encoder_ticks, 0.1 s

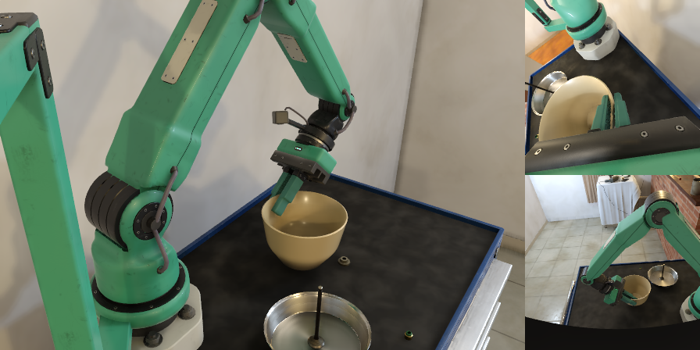R joints -38 34 107 87 14, 227 175 92, -59 -45 -67, -47 87 -18, 9. Camera 72 -578 573, 15 87 -48, 99 -17 1
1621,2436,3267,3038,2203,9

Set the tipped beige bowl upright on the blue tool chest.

1618,2451,3261,3030,2208,0
